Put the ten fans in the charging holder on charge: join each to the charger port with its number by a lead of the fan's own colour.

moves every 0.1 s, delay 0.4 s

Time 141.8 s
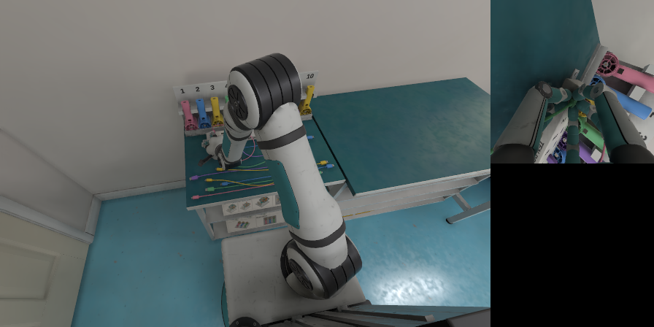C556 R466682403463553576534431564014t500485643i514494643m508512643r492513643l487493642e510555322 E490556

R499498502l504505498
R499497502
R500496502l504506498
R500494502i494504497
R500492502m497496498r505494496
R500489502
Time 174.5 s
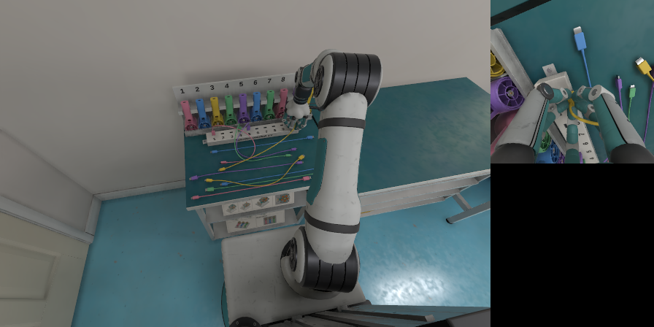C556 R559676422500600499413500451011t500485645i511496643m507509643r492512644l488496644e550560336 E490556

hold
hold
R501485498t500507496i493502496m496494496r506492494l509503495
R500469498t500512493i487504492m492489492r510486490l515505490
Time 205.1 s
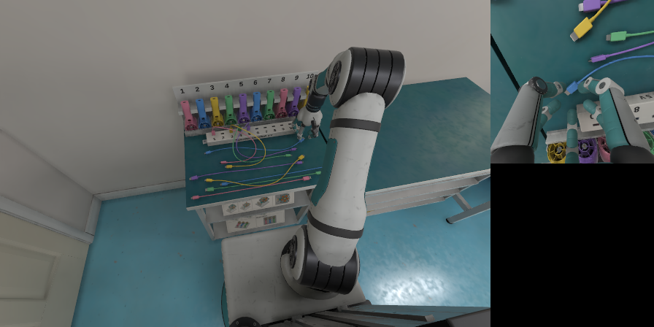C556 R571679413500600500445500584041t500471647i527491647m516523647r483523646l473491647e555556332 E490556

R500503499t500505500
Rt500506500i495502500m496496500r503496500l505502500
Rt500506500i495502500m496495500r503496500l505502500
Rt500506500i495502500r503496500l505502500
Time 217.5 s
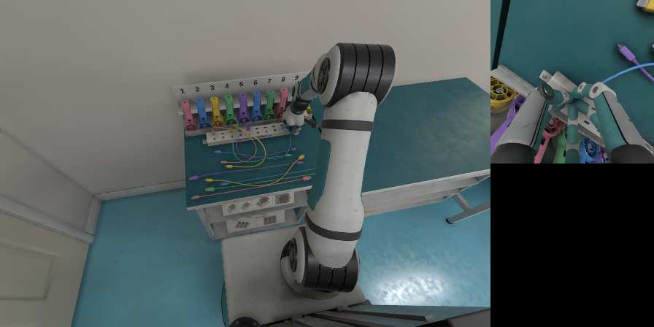C556 R557679422501597524400500506009t500489641i515492644m506512643r493512643l482492645e549553329 E490556

hold
hold
hold
hold
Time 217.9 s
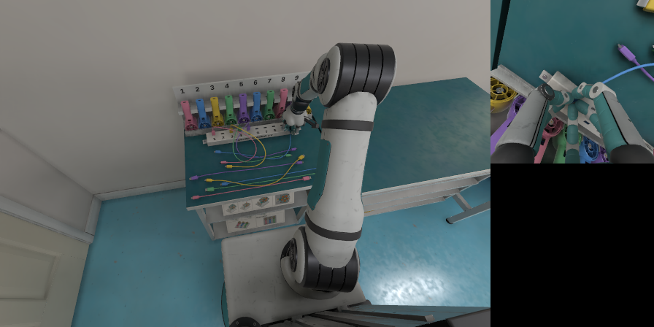C556 R557679422501597524400500506008t500490641i514492644m506512643r493511643l482492645e549553329 E490556

Rt500499500i490506494m497492495r504493495l512507492
R500500499t500492503i499503498m503500499r499501499l503504496
R501501499t500483505i510500502m509509503r492510503l493500500
Rt500482505i514499503m512512504r489513504l489499502
Ri515498503m512513504r490512504l488497503
Ri511498502m506507502r495506502l492498502
Ri505499501l497499501
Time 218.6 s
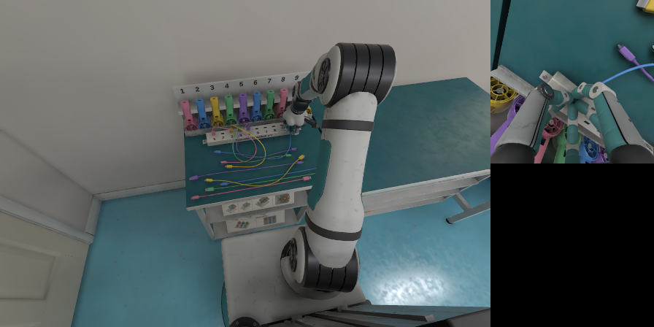C556 R557679422501597524400500506010t500488641i515492644m506512643r493511643l482492645e549553329 E490556

Ri500499500
Ri498500500m499500500l501500500
hold
hold
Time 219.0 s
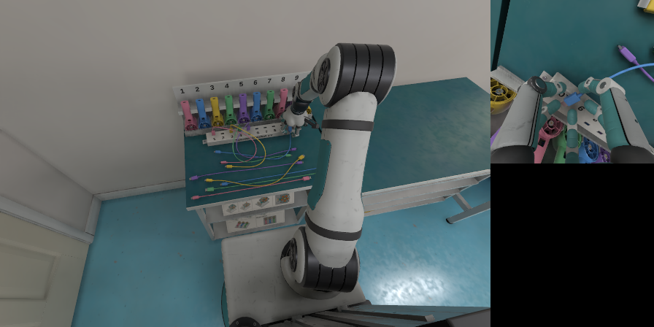C556 R557679422501597524400500506043t500470646i529491646m518525646r483524647l471491647e549553329 E490556

hold
hold
R500498500
R500494500
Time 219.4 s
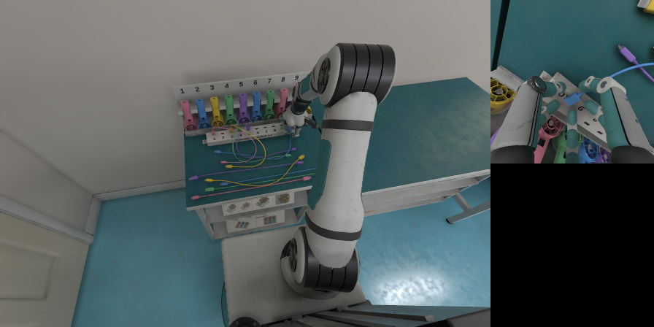C556 R557679422501597524400500506044t500470646i529491647m518525646r482524647l471490647e549553329 E490556

R500488499
R501481496
R502476492
R502479491
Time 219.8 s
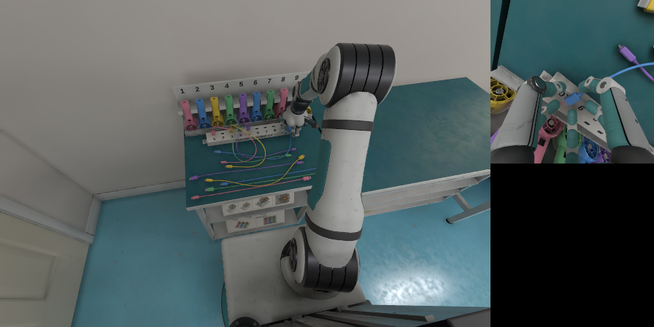C556 R557679422501597524400500506044t500470646i529491647m518525646r482524647l471490647e549553329 E490556

hold
R500498498500500500500
hold
hold
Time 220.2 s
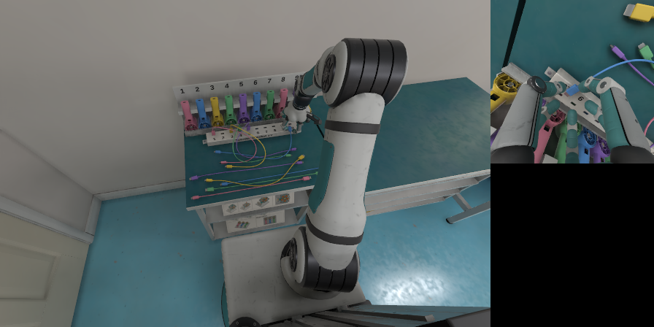C556 R557670420501597524400500506044t500470646i529491647m518525646r482524647l471490647e549549325 E490556

R501499499
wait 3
R500502498507496497500t500503500i497501500m499497500r502497500l504502500
R500506496514493494500t500501500i497501499m499498499r502498499l503501499
R500508495520490492500t500505498i492502497m496494497r505493497l508503497
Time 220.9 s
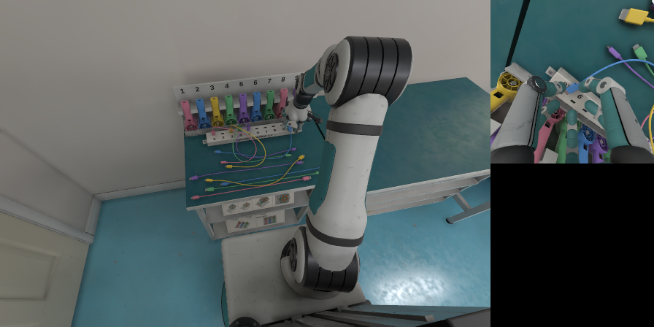C556 R557669420501597524400500506044t500470646i529491647m518525646r482524647l471490647e548548323 E490556

R500511495524487492500t500502500i498501500m499498500r501499500l502501500
R500511496521488494500t500502500i498501500m499499500r501498500l503501500
R500509498516491495500t500504498i494502497m496495498r504495497l506502497
R500509499514493496500t500500501i501500501m500500501r499501501l499499501
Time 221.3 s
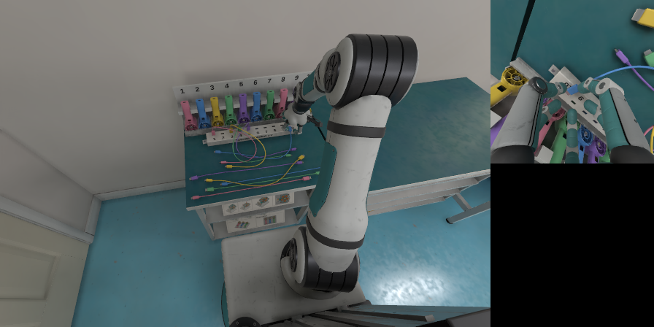C556 R557671419505592538400506499040t500472646i526491646m517523646r484522646l474492646e548546320 E490556

R501509499514493497500t500501500i498501500m499499500r501498500l502500500
R501509500513494498500t500497502i504499502m502503502r497503502l495498502
R500509500511495499500t500499501l497499501
R500510500507496499500
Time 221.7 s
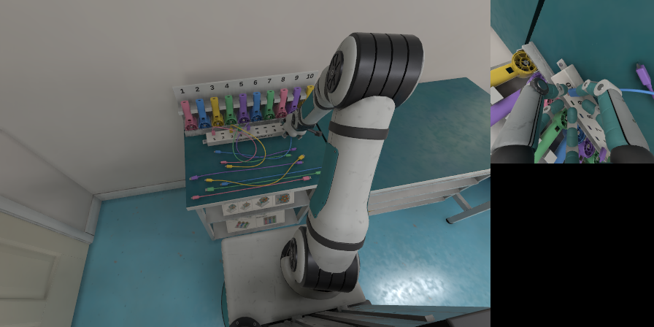C556 R557675419505577563403517486030t500476645i521493644m514519645r487518644l480494644e548545319 E490556

R501510499
R501508499
R500506499t500502499i499500500m499499500r501500500l501501500
R500505499501501500500t500503499i498500499m498498499r502498499l503501499
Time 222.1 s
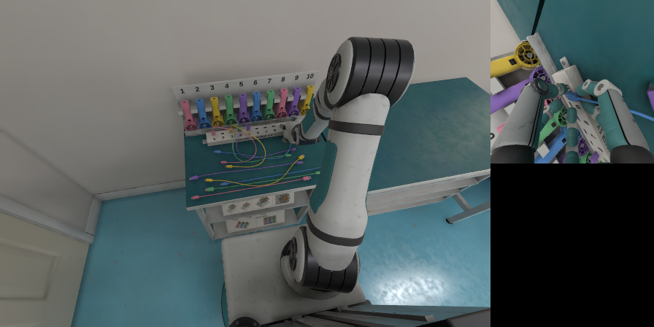C556 R557679420501565576405523481035t500474647i524493646m515521646r485520646l476492646e550548324 E490556

R500505500503501501500t500507497i492502496m495493496r506494496l509503496
R500504501504500501500t500511496i487504494m492489494r509490494l513504494
R500503501503500500500t500511495i488504494m493490494r509490494l512504494
R500502501503500501500t500509496
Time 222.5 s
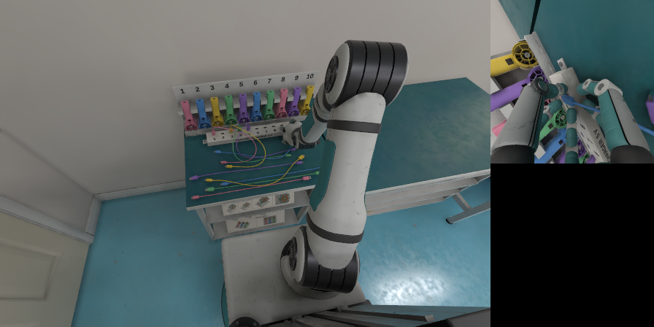C556 R557682421501563578405525481035t500474647i524492646m515521646r484520646l476492647e551551327 E490556

R500502501504500501500t500507497m496496498l505502498
R500501502504500501500i496501499
R500500502503500501500
R500500503502500500500
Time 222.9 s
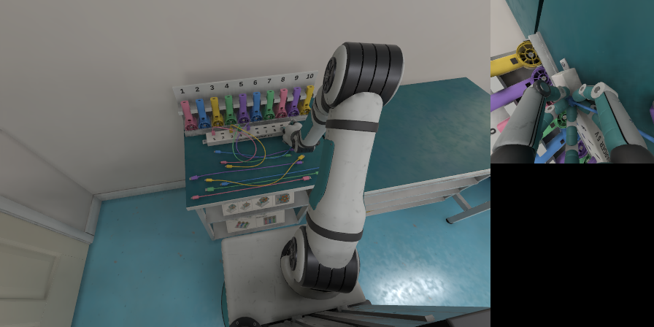C556 R557682421501558582405526483016t500482644i513496641m510511641r491511641l487495642e551552328 E490556

hold
hold
R500499503
R500498503i496502497l505501497
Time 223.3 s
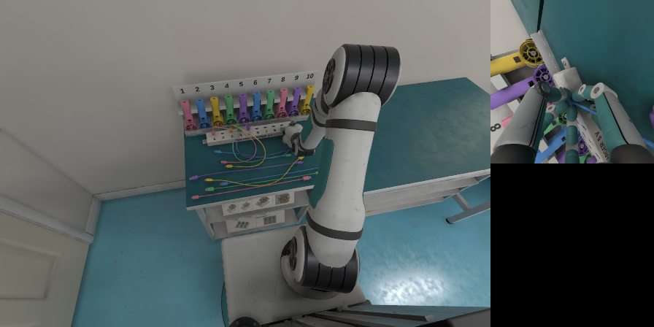C556 R557682421501553585405526484014t500483643i513496642m510511641r492511641l487496642e551554330 E490556

R501497503
R501496503m494499498r503497498
R501494503i496501498r502496498
R500491503l503500498
R500489503m493499498
hold
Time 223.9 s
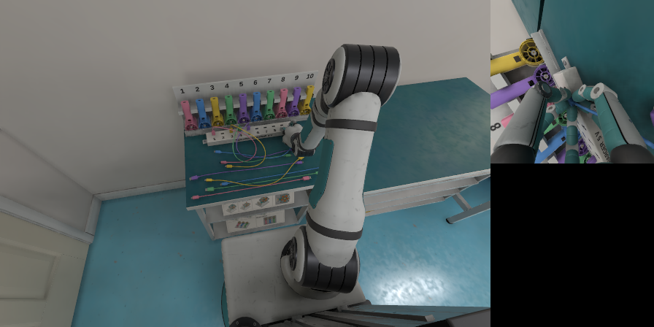C556 R557682421501553584405527484014t500484643i513496641m511510641r492511641l488496642e551554330 E490556

Rt500501499i499500499m498500500r503498498l501501499
Rt500499500i501499501m500502501r502500499l499500500
R501498498
Rt500502500i500500501m499500501r502498500l501501501
